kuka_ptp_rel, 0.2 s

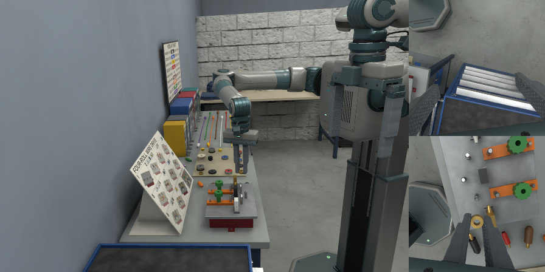R joints 93 20 -98 105 -89 82 36, 550 -24 158, -1 -1 -100, 75 -67 0, 20. L joints -16 128 22 96 126 -88 18, 510 492 449, 0 0 -100, 0 100 0, 128. Torso joints 811. Base. Camera 994 969 684, -27 -91 -33, -95 30 -5

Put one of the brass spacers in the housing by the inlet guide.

R: PTP_REL {A1 -0.27, A2 -6.03, A3 0.95, A4 -8.17, A5 0.87, A6 0.91, A7 -9.60}
R: GRIP(0.0)
